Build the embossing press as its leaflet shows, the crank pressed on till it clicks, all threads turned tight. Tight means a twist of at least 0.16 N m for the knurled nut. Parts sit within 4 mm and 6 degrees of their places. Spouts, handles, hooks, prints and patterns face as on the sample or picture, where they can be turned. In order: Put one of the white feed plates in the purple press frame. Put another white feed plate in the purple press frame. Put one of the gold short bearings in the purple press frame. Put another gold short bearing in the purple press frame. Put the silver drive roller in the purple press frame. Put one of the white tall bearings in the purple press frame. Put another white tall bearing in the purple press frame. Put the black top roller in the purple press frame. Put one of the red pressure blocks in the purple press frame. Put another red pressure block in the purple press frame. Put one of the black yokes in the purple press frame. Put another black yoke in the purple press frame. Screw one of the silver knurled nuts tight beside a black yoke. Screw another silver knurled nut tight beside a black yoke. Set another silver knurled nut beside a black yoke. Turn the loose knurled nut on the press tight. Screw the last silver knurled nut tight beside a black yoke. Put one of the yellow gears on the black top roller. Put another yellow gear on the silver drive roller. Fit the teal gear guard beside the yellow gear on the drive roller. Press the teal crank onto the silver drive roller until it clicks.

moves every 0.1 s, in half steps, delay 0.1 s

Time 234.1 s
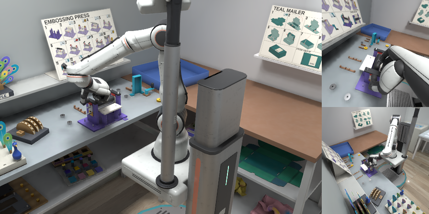C527 R423696629474591531570496572015t524541655i525592657m509562604r486558592l470554582e511593567

R483476506497492497500
R464464512493482494500m500500501
R438462519491472489500t500497500i500502500r500500501
R419468525490466487500
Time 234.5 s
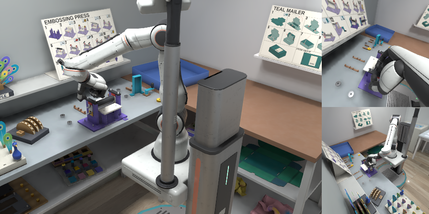C527 R417691631474593525563496578015t524541655i525593657m509562605r486557593l470555584e511593567

R411488527489462485500
R420514523489460485500
R432542520491460484500
R447568515493460485500
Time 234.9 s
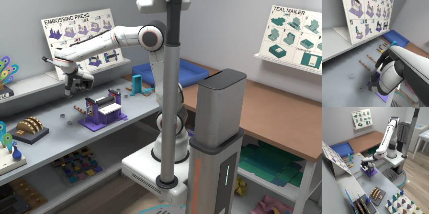C527 R400691635482598510538497593018t524539655i525594657m509562605r486557594l470555584e500595571

R459588512493460485500
R465598509494460483500
R467594510497462484500
R472580511497470488500
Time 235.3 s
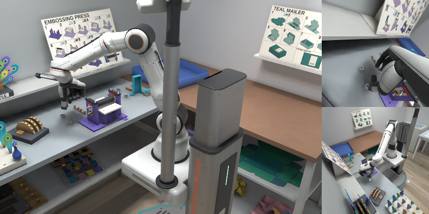C527 R391710637495600501509499600018t524539655i525594657m509562605r486557594l470555584e487599575

R478560510498478495500
R485536507499488498500
R494516505
hold
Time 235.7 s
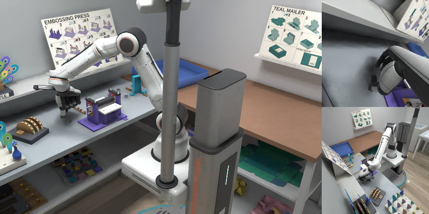C527 R386722639500600499495501600018t524539655i525594657m509562605r486557594l470555584e478604579

hold
hold
R496504506500498500500
R491510513502494499500
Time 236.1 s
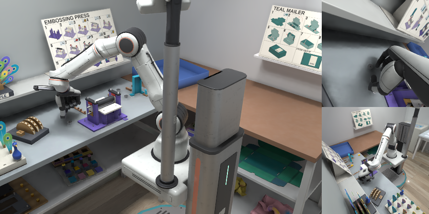C527 R386722639500600499495501600018t524539655i525594657m509562605r486557594l470555584e478604579

R483516521503492501500
R480522524501492502500
R482522519
R490518511501498502500t500505500i500497500
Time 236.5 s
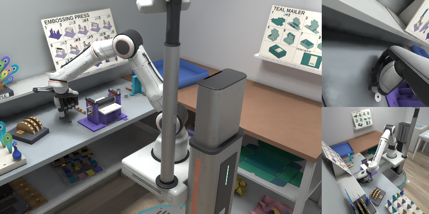C527 R382726644500600500489500599018t524539655i525594657m509562605r486557594l470555584e474607582

R496510506t500507500i500495500
R501506502i500495500
Ri500494500
Ri501494500
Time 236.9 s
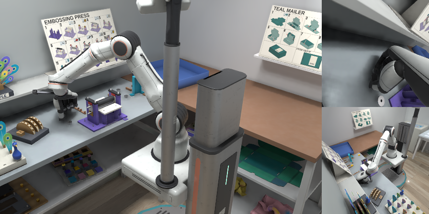C527 R380729645500600500489500599010t524545655i525590657m509562605r486557594l470555584e472609583

Rt500497499i500498499
Rt501501497i501497497m500500497r500500497l500501498
Rt501506496i501494496m500499495r500500496l501500496
Rt501508497i501494497r500500496l501501496
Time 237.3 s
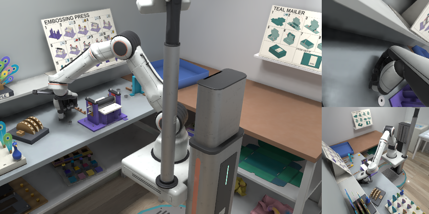C527 R380729645499600500489500599009t525544654i525587656m509562603r486557592l470556583e472609583

Rt500508498i501493498m500500495r500500496l501501496
Rt500505499i501495499m500500495r500500496l501501496
Rt500502500i500497499m500500496r499500496
R503496501i500497499m500500496r499501496l500501497
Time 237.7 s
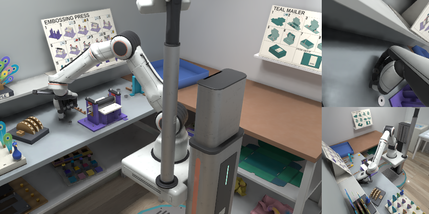C527 R380729645499600500489500599007t525545653i525587656m509561597r486557587l470557578e472609583

Rm500500496r500501496l500501497
Rm500501496l500501497
Rr500501497l500501498
Rm500502498r499502498
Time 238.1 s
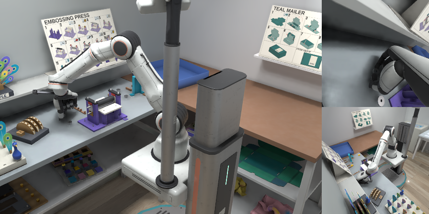C527 R381729645499600500489500599008t525545654i525587656m509562592r486558582l470558574e472609583

R504496498
R505494498499500498500
R511490491
R519486483
